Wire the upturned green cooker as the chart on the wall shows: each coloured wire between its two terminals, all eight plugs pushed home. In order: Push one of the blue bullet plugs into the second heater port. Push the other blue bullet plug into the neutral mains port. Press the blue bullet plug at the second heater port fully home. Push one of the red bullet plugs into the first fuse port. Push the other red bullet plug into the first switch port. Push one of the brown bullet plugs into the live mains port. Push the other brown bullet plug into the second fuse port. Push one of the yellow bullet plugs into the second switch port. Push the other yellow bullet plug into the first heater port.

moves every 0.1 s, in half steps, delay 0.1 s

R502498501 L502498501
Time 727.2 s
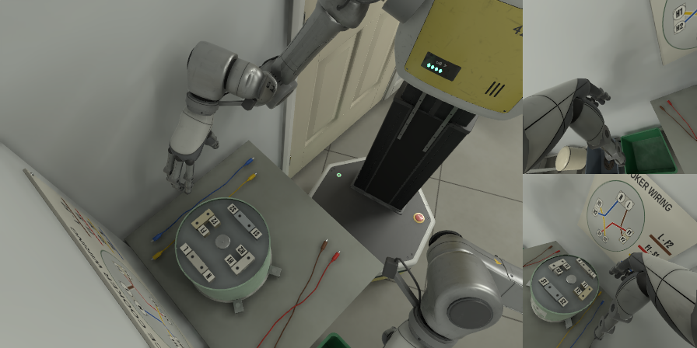C564 R465683344500600500445500417104t509490633i525612635m507613635r489613631e507698414 L546678246500600500555500584104t509510633i525388635m507387635r489387631e646648255

Li499500500m500502500
Li497500500m499521498r499511501
Li494500500m498547484r499545493
Li493500500m500558458r500563468
Lm501541454r501553444
Lm502517468r502524450
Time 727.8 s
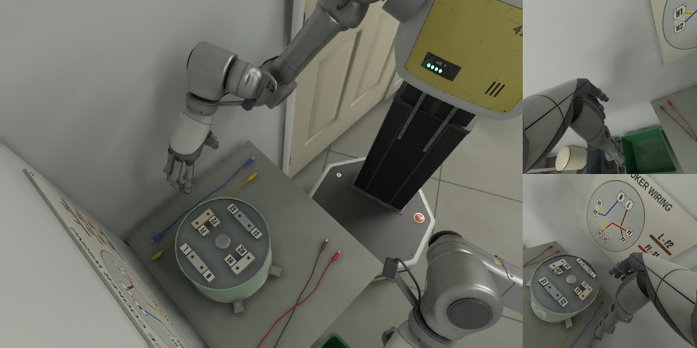C564 R465683344500600500445500417104t509490633i525612635m507613635r489613631e507698414 L546678246500600500555500584075t509510633i517388635m506450597r488452599e646648255

Lm501504487
Lm500501493
Lm500500495r500500498
Ri499500500m500498500
Ri497500500m499479498r500489501
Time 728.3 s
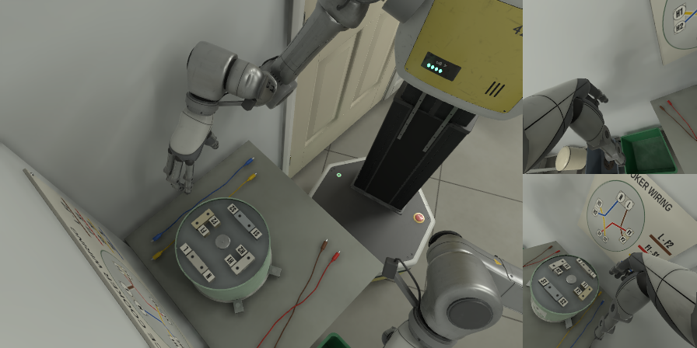C564 R465683344500600500445500417104t509490633i525612635m507612635r489613631e507698414 L545678246500600500555500584073t509510633i517389635m507453581r489457572e646648255

Ri494500500m498453484r499455493
Ri493500499m500442458r499437468
Rm501459454r500447443
Rm502483468r500476450
Rm501496487r501495477
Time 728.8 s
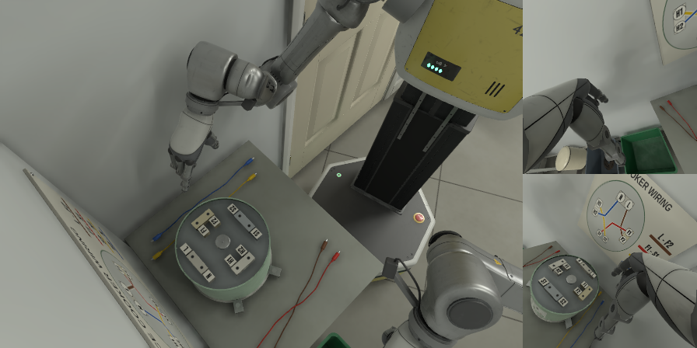C564 R465683344500600500445500417074t509490633i517612634m506548588r488543579e507698414 L546678246500600500555500584073t509510633i517389635m507453580r489457572e646648255

Rm500499493r502500493
Rm500500495r501501497
B500501498
B499505491
B498511480
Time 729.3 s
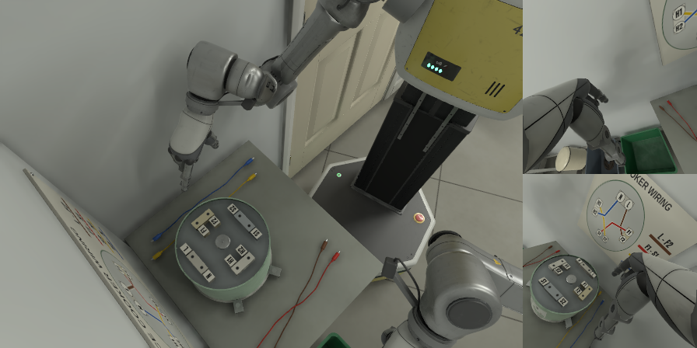C564 R465684345500600500444500417073t509490633i517612634m507547581r489544572e508698414 L544678247500600500556500583073t509510633i517389635m507453580r489457572e645648254

L506498502 B498517468
B497522458
B496527449
B496532440
B497536433
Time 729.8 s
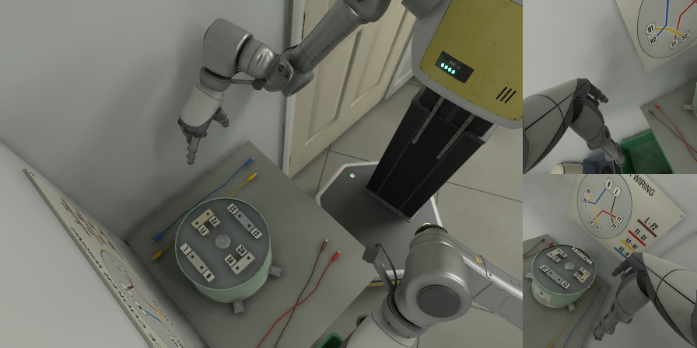C564 R471683365500600500431500428073t509490633i517612634m507547580r489544572e524698426 L532678255500600500569500572073t509510633i517389635m507453580r489457572e632648245

B496538429
B496539425
B496541423
B496541423
B496540425
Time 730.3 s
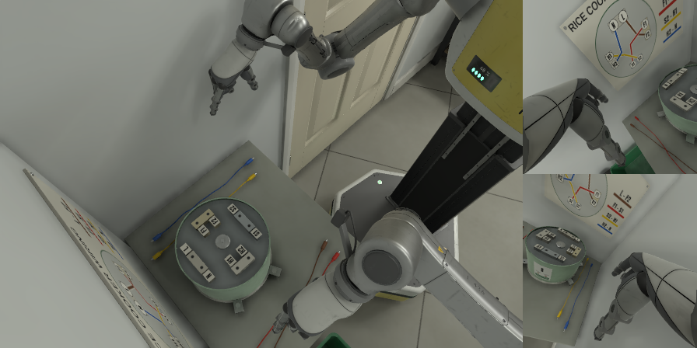C564 R489683398500600500412500453073t509490633i517612634m507547580r489544572e555698438 L512678274500600500588500547073t509510633i517389635m507453580r489457572e607648234

B496538428
B496536433
B496532438
B497528446
B497523456
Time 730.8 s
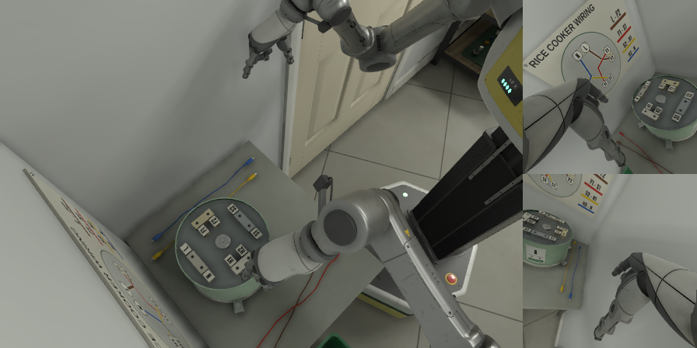C564 R507683416500600500404500473073t509490633i517612634m507547580r489544572e584698442 L503678290500600500596500527073t509510633i517389635m507453580r489457572e584648231

B497518466
B498512477
B499506488
hold
hold
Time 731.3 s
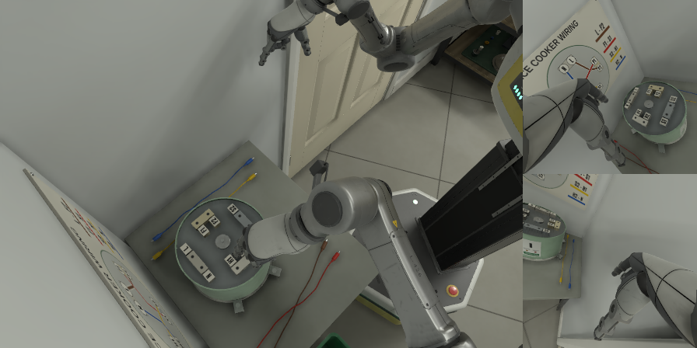C564 R514683422500600500402500481073t509490633i517612634m507547580r489544572e593698441 L501678296500600500598500519073t509510633i517389635m507453580r489457572e577648231

hold
hold
hold
hold
R503504499 L503504499
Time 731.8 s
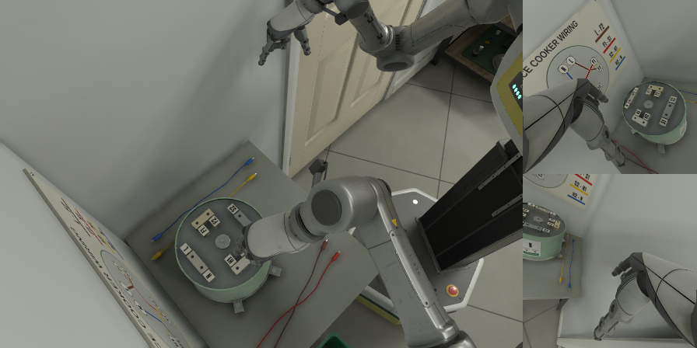C564 R514683422500600500402500481073t509490633i517612634m507547580r489544572e593698441 L501678296500600500598500519073t509510633i517389635m507453580r489457572e577648231

R502514501e496514499 L502514501e499516502
R502524501e494528500 L502524501e497528501
R503534499e494538500 L503534499e497538501
R503542499e498542499 L503542499e499542502
R503550499e505546498 L503552499e501548503
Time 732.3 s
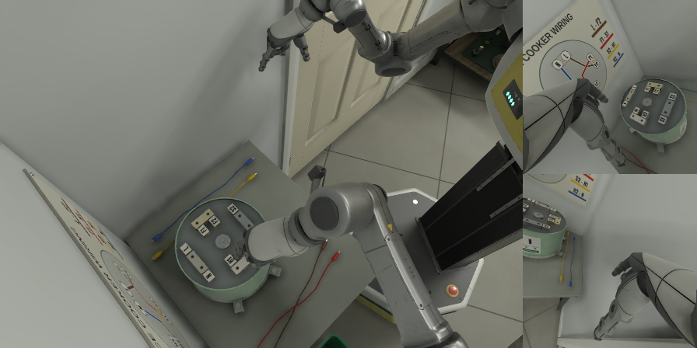C564 R514692422500600500402500481073t509490633i517612634m507547580r489544572e593706441 L501686296500600500598500519073t509510633i517389635m507453580r489457572e578656231

R503548499e505544498 L503548499e501546503
R503542499e500540500 L503542499e499542502
R503540499e498540499 L503538499e499542502
R502540501e498540499 L503538499e499542502
R502536501e496538501 L502538501e497540501
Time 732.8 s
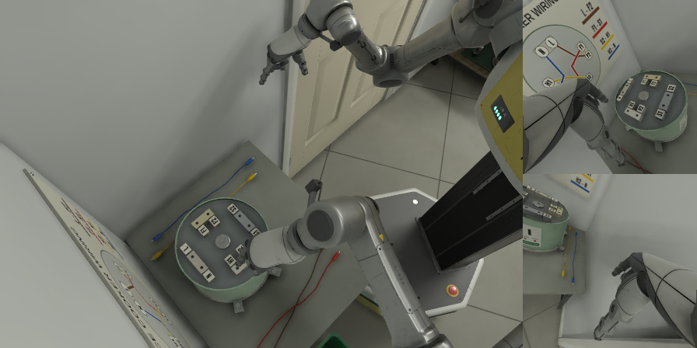C564 R514706422500600500402500481073t509490633i517612634m507547580r489544572e594718441 L501700296500600500598500519073t509510633i517389635m507453580r489457572e578668231

R503536499e496540501 L502538501e497540501
R503538499e496540499 L503538499e499540502
R503538499e496540499 L503538499e499540502
R503536499e496540499 L503538499e499540502
R503536499e496538499 L503536499e499540502
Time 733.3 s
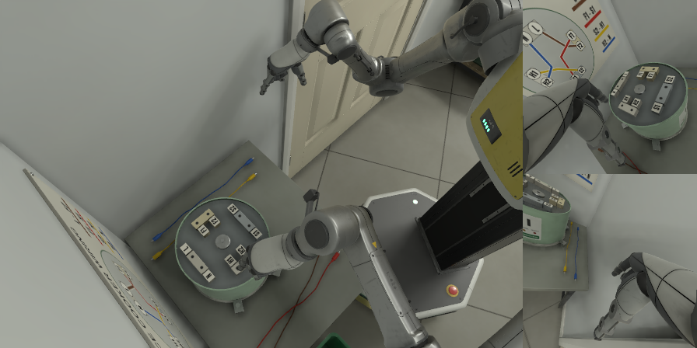C564 R514715422500600500402500481073t509490633i517612634m507547580r489544572e594729441 L501710296500600500598500519073t509510633i517389635m507453580r489457572e578679231

R502536501e496538499 L503536499e499538502
R502538501e498538499 L502538501e497538501
R503538499e497538501 L502538501e497540501
R503538499e497540501 L503538499e499542502
R503536499e496540499 L503536499e499540502
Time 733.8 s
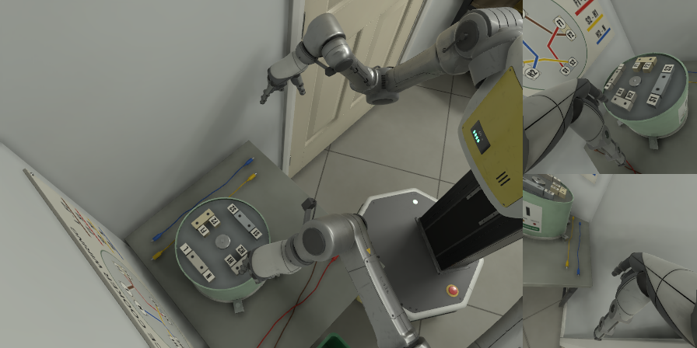C564 R514726422500600500402500481073t509490633i517612634m507547580r489544572e594740441 L501721296500600500598500519073t509510633i517389635m507453580r489457572e578690231

R503532499e492538499 L503532499e497536501
R502522501e487532500 L503522499e496528501
R502510501e489516500 L502510501e496516501
L502500501
hold
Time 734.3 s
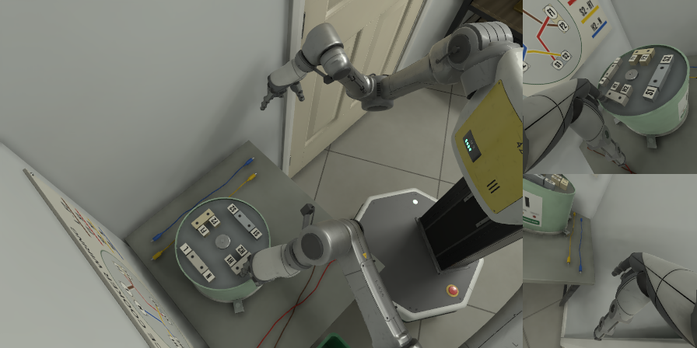C564 R514732422500600500402500481073t509490633i517612634m507547580r489544572e593747441 L501726296500600500598500519073t509510633i517389635m507453580r489457572e577696231

R503498499
hold
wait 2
R500500500501498503500t500503501i499497501e503496510 L499504521502508501500t500497501i499501500
R500500500501494503500t501506501i500490502e509494522 L492508546503516499500t501494501i499504501
R502502501502492505500t502509500i500487501e513492528 L483506577505526498500t501491500i502506500
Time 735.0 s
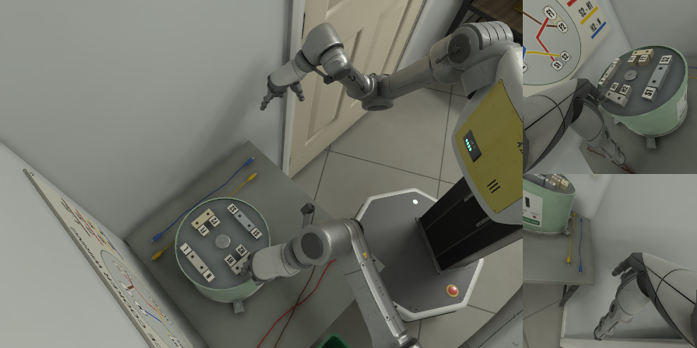C564 R514732422499600501402500480071t509491633i516611634m507547580r489544572e593746444 L500727298500600500599500516069t509509633i512394635m507453580r489457572e576697233

R499506502502490507500t502510500i500487500e518494528 L475502610509536499500t502490500i505500500
R497504509498500499500t502510499i500490497e496500499 L497500508498500499500t501496500i505491499 B500500500
Rt502510498i500490494e489500490 L498500499498496499500t499506500i503472497
Rt502510494i500490491 L490504503i503478496
Rt502510492i500490491 Li506485497
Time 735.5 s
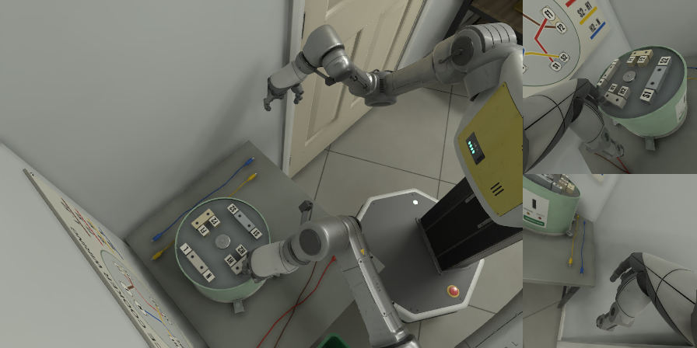C564 R513732422498600501403499477044t512508633i517589631m507547580r489544572e594745446 L499727299501600499598500520059t510503634i512403637m507453580r489457572e575696234

Rt502509490i500491494 Li507483497
Rt502510494i500496498 Li508483496
Ri500497500 Li509482496
Rt499498503i500497499m500500499r500500499 L497496514i510481495
Rt499497503i501496499m500500497r500500497 L498496512i511480495
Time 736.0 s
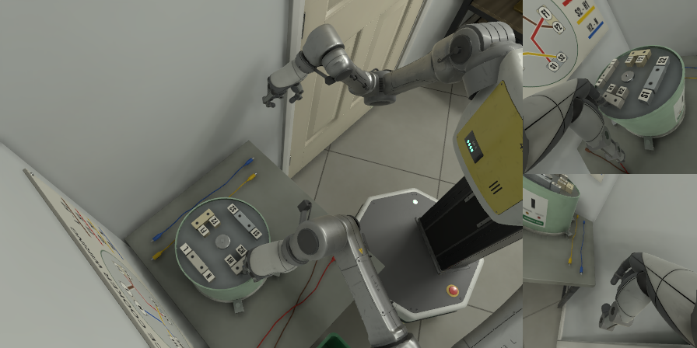C564 R514731421498600501403498477025t515522622i517579624m507547580r489544572e594745445 L500727299501600500598499518064t509506634i512399637m507453580r489457572e575697234

Rt499498501m500500496r500500497 L498496510i512480494
Rt500502499i500498500r500500497 L498496510i514479494
Ri500498500m500500497r500500497 L499496508i514479494
Rt500502499m500500497r500501497 Li515479494
Rt500501499 L497496509i514479493
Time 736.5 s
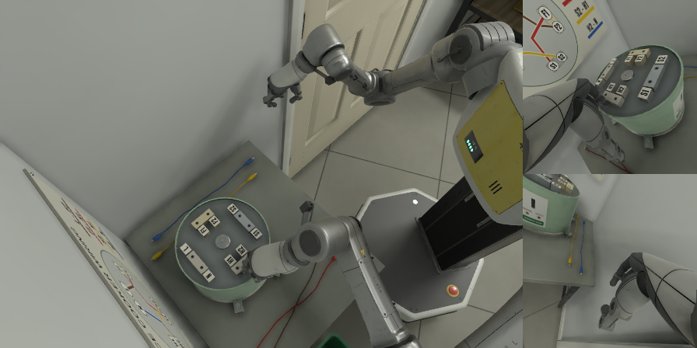C564 R514731421498600501403498477024t515520624i517574623m507547575r489544566e594745445 L501727298501600500598499518066t509506634i515395636m507453580r489457572e576697233

Rt500501498 L498496510i514479493
Rt500503498i500498499 L499494508t500498500i505492498
Ri500503501m500500506r500499506 L499492508t501495500i501502500
Rt500502500 L502486507t501492500i500508500
Rm500500505 L505472504t502490500i501511500
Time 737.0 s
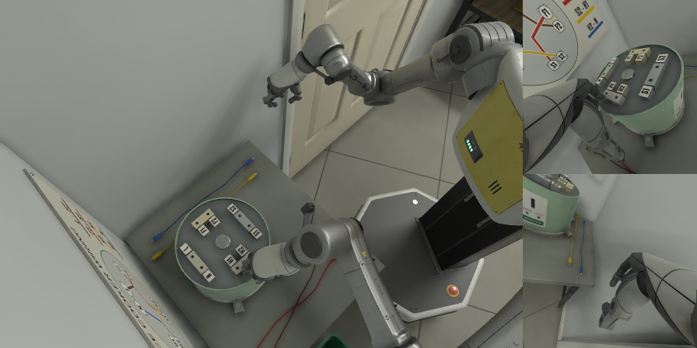C564 R513732421498600501403499477022t515523622i517575623m507547577r489544569e594745445 L501727298501600500599499517062t510503634i515396635m507453580r489457572e577696232

L506460500t502490498i501511496
L505444498t502490495i500511493
L504432499t503490492i500510490
L505432504t502490490i500509492
L504440508t502490493i500509495
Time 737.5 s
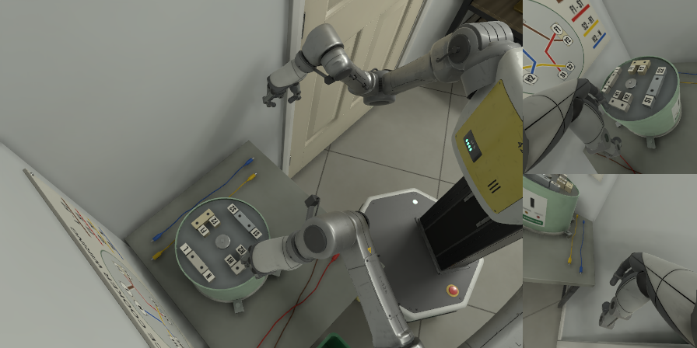C564 R513732422498600501403498477022t515524622i517577624m507547580r489544571e594745445 L501713299501600500599499514035t513486628i517415626m507453580r489457572e574689231

L502456511t502491496i501510498
L500472511t501493499i501505500
L500486506t501495500i501505500
Li500504500
Lt501496500
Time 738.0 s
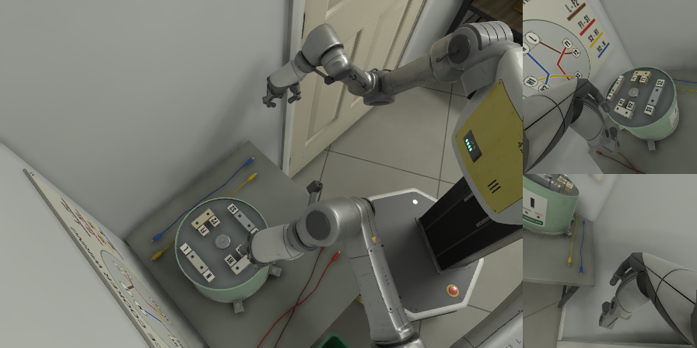C564 R513732422498600501403499477022t515524622i517577624m507547580r489544571e594745445 L501705301501600500599499514018t516474622i518427623m507453580r489457572e571685233

Lt501496500i500502500
Lt500498499i500503499m500500499r500500499
Lt500495499i501506498m500500497r500500497
L505498498t500499500i500501500m500499500r501500500
L506496496i500498501m500500501r500500501
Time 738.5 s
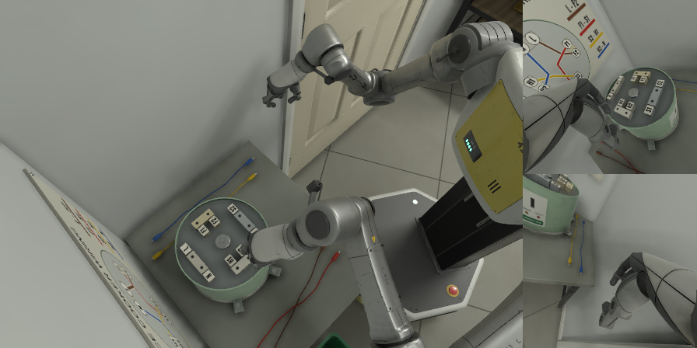C564 R513732422498600501403498477022t515524622i517577624m507547580r489544571e594745445 L501705301501600500599499514010t517469622i518432622m507453578r489457570e571685233

Lm500500502
L503498499
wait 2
R501498498 L500506511500504500500
R501500498501496503500 L495516530503510499500
R501502498502494505500 L488526555503516499500
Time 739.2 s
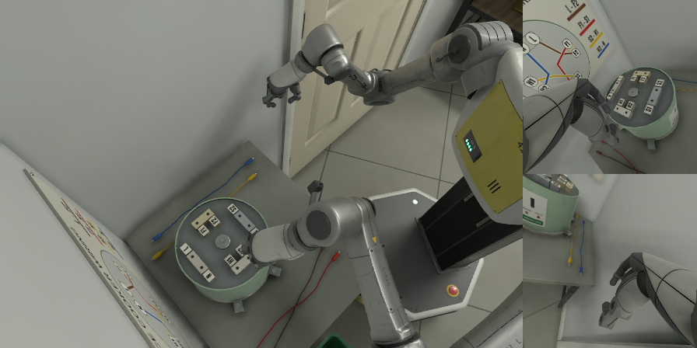C564 R513732421498600501403498476022t515524622i517577624m507547580r489544571e595745445 L501706302501600500599499512012t516469622i518429624m507453580r489457571e570686235

R501502498504492506500 L482532581504524499500e473512546
R500504500504490506500 L477534594507528498500
R500504500502488507500 L475534597507528498500
R501504498502488507500 L475532599508528501500
R501504498502490507500 L475530597508528501500
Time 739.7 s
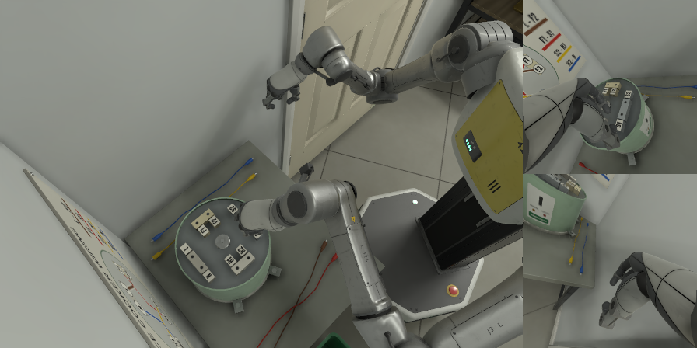C564 R512733421492600504406493466022t515524622i517577624m507547580r489544571e598746447 L494716329504600505599496486012t516469622i518429624m507453580r489457571e562690249

R499502497504490508500 L475532597506528500500
R499502497504490508500 L475532597506528500500
R499502497502490505500 L476534596508528501500e479506569
R497500497502490505500 L476538596508526501500e481504570
R498496495504488508500 L477542592508526501500
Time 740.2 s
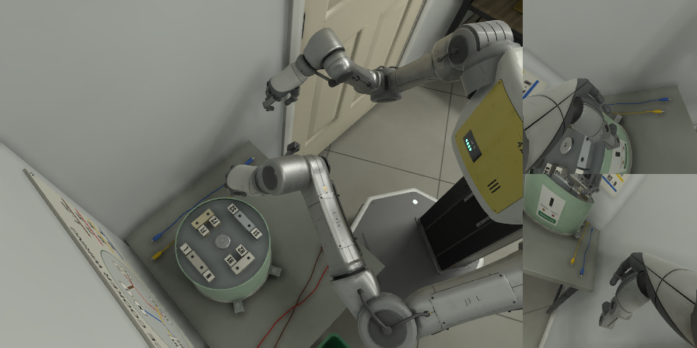C564 R511734421486599505410489458022t515524622i517577624m507547580r489544571e601746449 L488725353508599508593496463012t516469622i518429624m507453580r489457571e556692269

R498494495504488508500 L480544591509526499500
R499494496502490507500 L483550589508526501500
R499496496502492505500 L486558586508526501500
R501498498502494505500 L491566578506526500500
R501498498501496504500 L496574571506524500500
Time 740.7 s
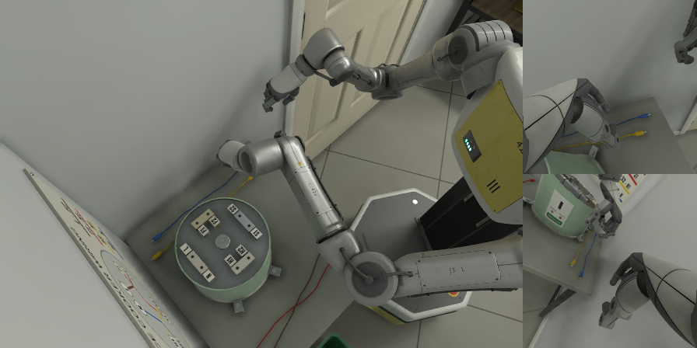C564 R510734421480598507415486450022t515524622i517577624m507547580r489544571e602745451 L483740378512599512580497441012t516469622i518429624m507453580r489457571e554694291

R501498498499496502500 L502578558506522500500e509506576
R501498496500498500500 L508574541506520502500e505494557
L509562527506516502500e503490544
L510544514504512501500e503492533
L507524505e501496520
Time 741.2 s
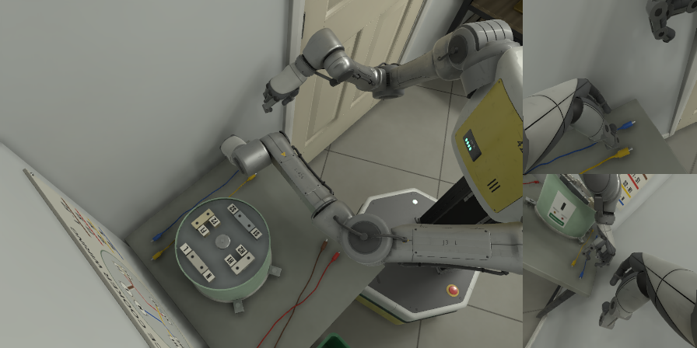C564 R509734420478597506416485448022t515524622i517577624m507547580r489544571e603745451 L484760391515598513567500426012t516470622i518429624m507453580r489457571e555694305

L506508502502502501500e502498511
hold
L503496497
hold
hold
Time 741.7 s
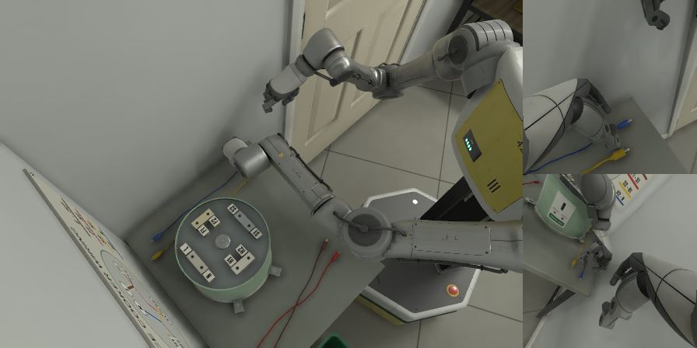C564 R509734420478597506416485448022t515524622i517577624m507547580r489544571e603745451 L484761392515598514566500425012t516470622i518429624m507453580r489457571e555693306

hold
R503496497 L503496497
hold
R503496497
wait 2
L511518506e504502518
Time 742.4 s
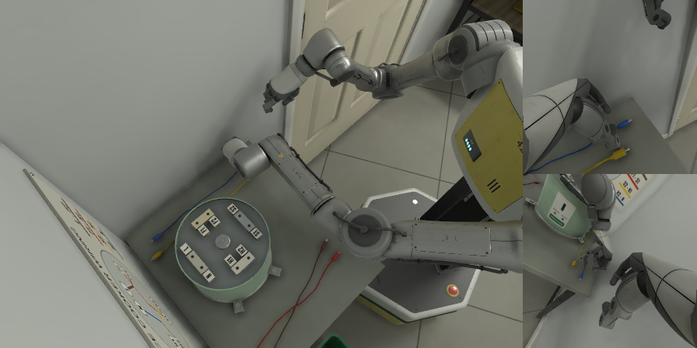C564 R510734420478597506416485448022t515524622i517577624m507547580r489544571e602745451 L484761391515598514566500425012t516470622i518429624m507453580r489457571e555693306

L514538514500498500500e508504531
L514548514500496500500e510508538
L513548511e513508541
L509534505e511504534
L506516500e506502524
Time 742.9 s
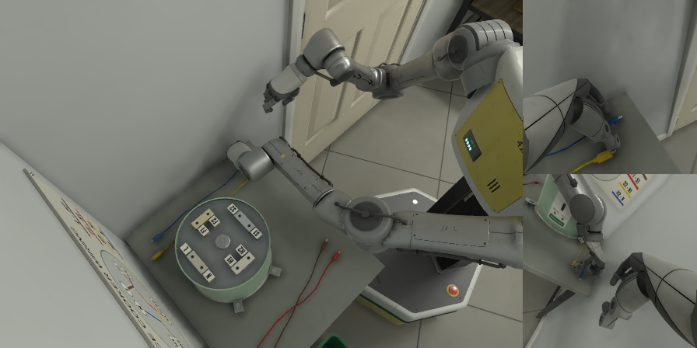C564 R510734420478597506416485448022t515524622i517577624m507547580r489544571e602745451 L486773395516598514568500426012t516470622i518429624m507453580r489457571e558695313

hold
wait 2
Lt500499500i499501500
Lt501495500i500505500
hold
Lt501496500
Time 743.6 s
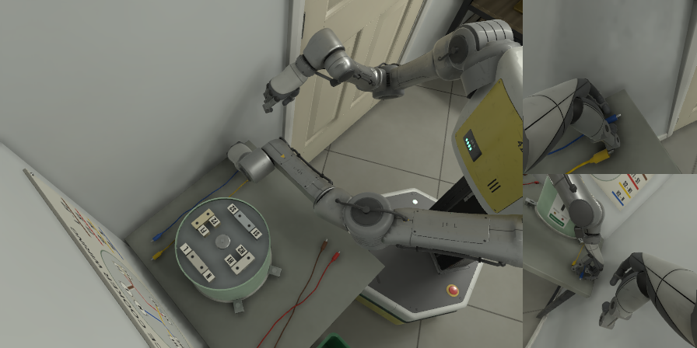C564 R510734420478597506416485448022t515524622i517577624m507547580r489544571e602745451 L486774395515598514567500426009t517467622i518431623m507453580r489457571e558695314

Lt501496500i501504500
Lt501496500i501504500
Lt500496500i500504500
Lt501496500i500504500
Lt500499500i499500500
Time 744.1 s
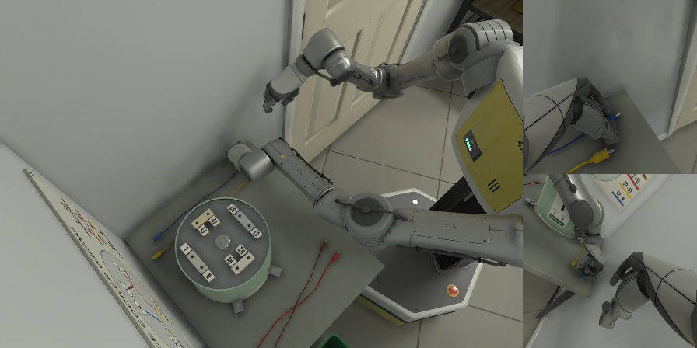C564 R510733420478597506416485448022t515524622i517577624m507547580r489544571e602745451 L486774395515598514567500426000t518461622i519436623m507453580r489457571e558695314

Lt500497499i500503499m500500499r500500499
Lt500494497i501506497m500500496r500500497
L504498499500498500500t500493497i501507497
Lt500493498i501507497m500500496r500500497
Lt500493498m500500497r500500497
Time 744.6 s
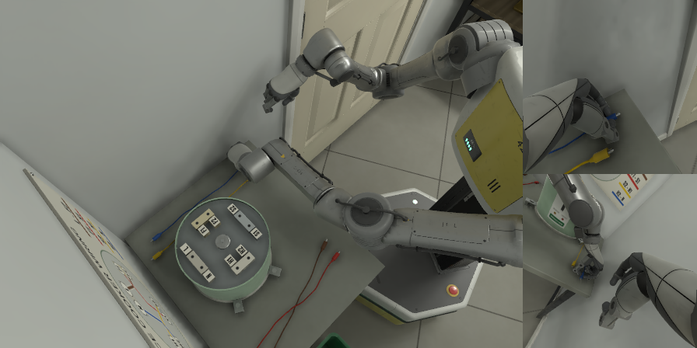C564 R510734420478597506416485448022t515524622i517577624m507547580r489544571e602745451 L486774395515598514568500427000t518460621i519438623m507453576r489457568e558695314

Lt500493498m500500497r500500497
Lt500493498m500500497r500499497
hold
Lt500493498m500500497r500499497
L503488497499502502500
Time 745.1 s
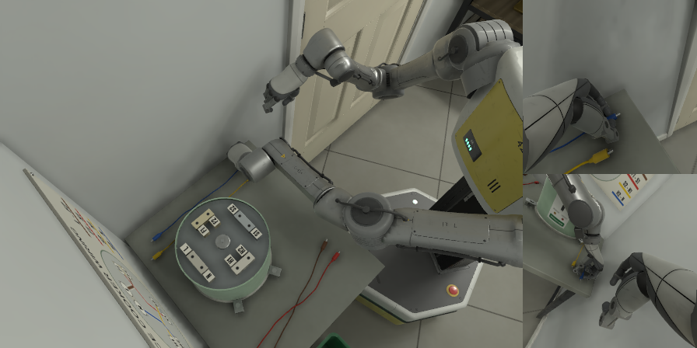C564 R510734420478597506416485448022t515524622i517577624m507547580r489544571e602745451 L486774395515598514568500427000t518460622i519437623m507453571r489456564e558695314

L502468494496502505500t500493498m500499497r500499497
R501498496501498503500 L502446490493504512500t500494498
R499498491502494505500 L502432484490510522500t500494498m500499498r500499498
R495498483504488508500 L501428479487514529500t500494497m500499499r500498499
R492498476505484510500 L500428477487514531500t500494497
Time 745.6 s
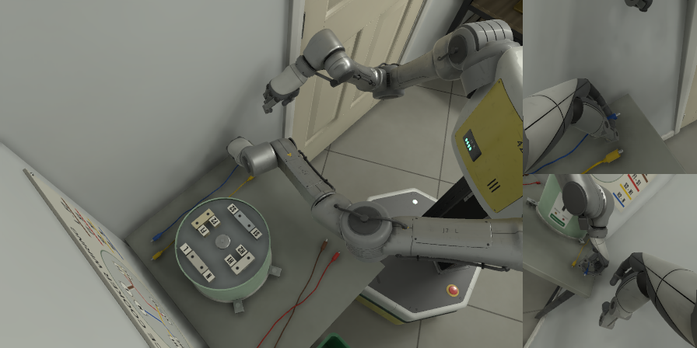C564 R509734419476597507418483445022t515524622i517577624m507547580r489544571e603745451 L485762392503600507564503423000t518460622i519437623m507452568r489454561e552686301

R489502473506480513500 L498430471485514531500t500494498e482452455
R489504473506478513500 L493430466485514531500t500494498
R489504473505476515500 L490430462485514531500t500494498
R489506473507476515500 L491430461485514529500t500493498
R489506473507478515500 L492430459485514531500t500493498
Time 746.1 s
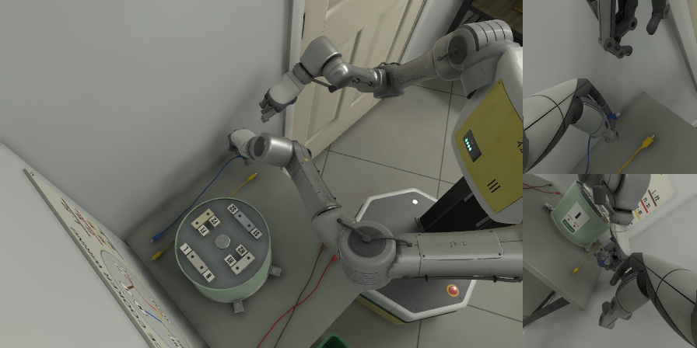C564 R505735412463593506433478429022t515524622i517577624m507547580r489544571e603745452 L482743383474596494551509414000t518460622i519437623m507451568r489453560e549674287

R487506472505478515500 L492434459485514531500t500493498
R487506472505478515500e496500499 L489434460485514531500t499493498
R488504474506478513500e494498500 L490434462485514531500t499493497
R489504473506478513500 L493434466485514531500t499493497
R489502473505478515500 L494432470485512531500t499493497
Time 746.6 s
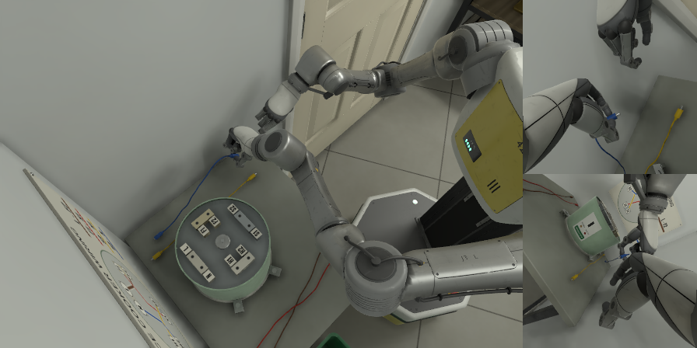C564 R500737403449586502455476414022t515524622i517577624m507547580r489544571e603744453 L477723372443581486535509407000t518460622i519437623m507451568r489453560e549665276

R489502473505478515500 L496434475485512531500t499493498e502462477
R489500473505478515500 L499434480485514531500t499495498i501506498
R489498473505478515500 L501438485485514529500t499497499i501503499
R489498473508478513500 L501448492489510526500t499496499i501504499m500500501r500501501
R489496473508476513500 L501458496490508522500t499497499i500503499m500500502
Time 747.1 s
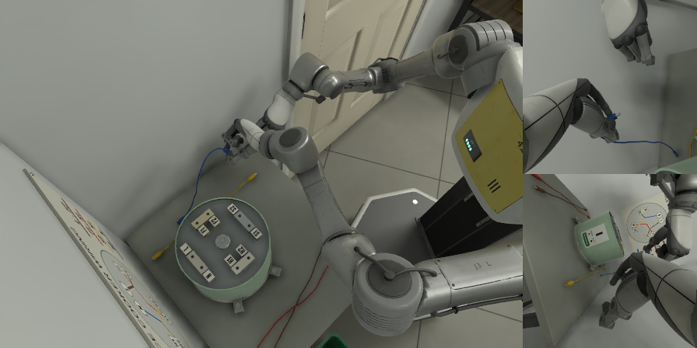C564 R496737397439579496475476406022t515524622i517577624m507547580r489544571e599741456 L476706367423562485522504403000t518460622i519437623m507451568r489453560e550656270

R489492473505476515500 L503468497492506516500t499497499m500501503r500501502
R489492473505478515500 L505472498493506512500t499497499r500501502
R489492473506478513500 L504474499495504509500t499497499m500501502r500501502
R489490473506478513500e470486506 L503476499497502508500t499497499
R488490474506478513500e471486504 L503478499t499497499m500500501r500500501
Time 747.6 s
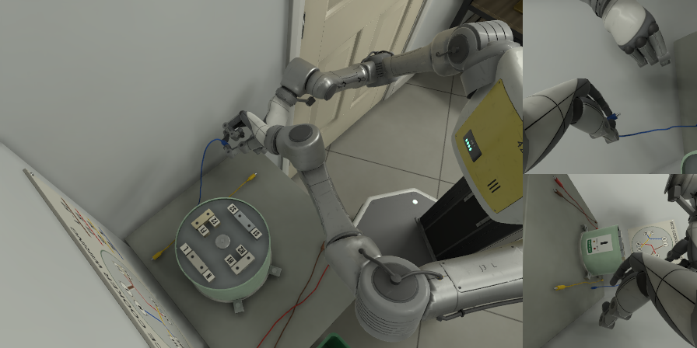C564 R492735389431571487499481402022t515524622i517577624m507547580r489544571e593737459 L475698367415550485517500401000t518461622i519437624m507453571r489455563e550653268

R489490473505478515500 L503476497499502502500t499497499
R491488473505478515500 L503474497t499497499
R490488475506476513500 L503474499500500500500t499497499
R488488474508476513500 L503468499t499497499e502468507
R488490474508478513500 L503454499t499497499
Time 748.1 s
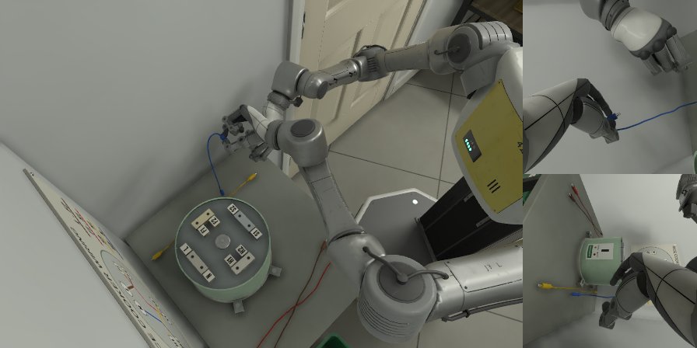C564 R488733382426563475522488403022t515524622i517577624m507547580r489544571e585731461 L475692367414549486516500401000t518461622i519437624m507453572r489455564e551647268

R489490473506478513500 L503430499t499497499
R490490475506478513500 L503412499t499497499
R491492478504480512500 L505412498t499497499
R492494480505484510500 L505420498t499497499
R495496485504488508500 L503440499t499497499
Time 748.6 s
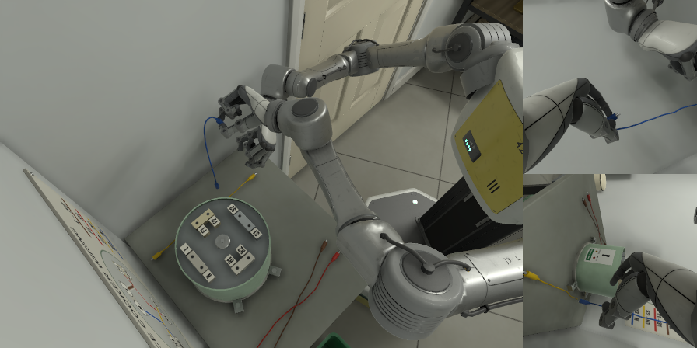C564 R484730374425555463543498410022t515524622i517577624m507547580r489544571e577727461 L476670367414549486516500401000t518461622i519437624m507453572r489455564e554630268

R497498490502492505500 L503460499t499497499
L503480499t499497499
R501498496 Lt499497499i501503498
Lt499497499
Lt499497499
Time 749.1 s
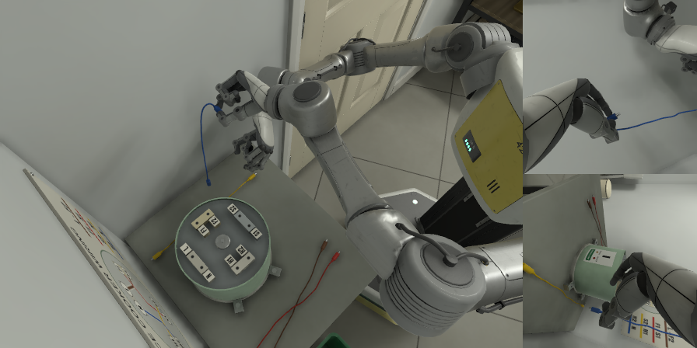C564 R483730373425554461546500411022t515524622i517577624m507547580r489544571e575726461 L475665367414549486516500401000t518461622i519437623m507453572r489455564e555626269

Lt498497499
Lt498497499i500503499
L503500499t498497499
Lt498497499
Lt498497499
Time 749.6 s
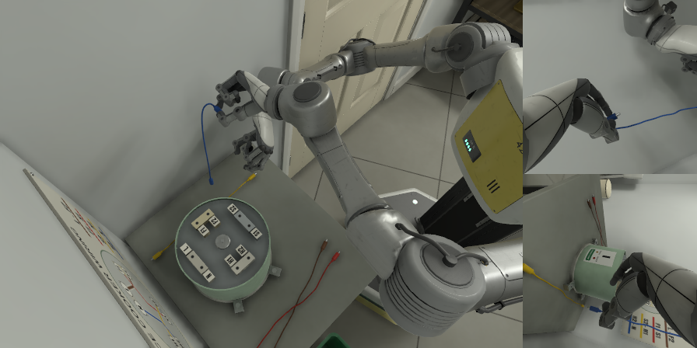C564 R483730373425554461546500411022t515524622i517577624m507547580r489544571e576726461 L475665367414549486516500401000t518461622i519437623m507453572r489455564e555627269

L503498497t499497499
Lt499497499
Lt499497499
Lt499497499
Lt499497499
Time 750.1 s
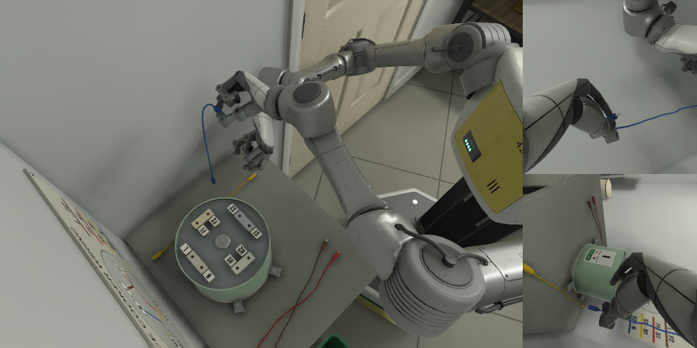C564 R483730373425554461546500411022t515524622i517577624m507547580r489544571e576726461 L475665367414549486516500401000t518461622i519437623m507453572r489455564e555627269

Lt499497499
Lt499497499
Lt499497499
Lt499497499
Lt499497499
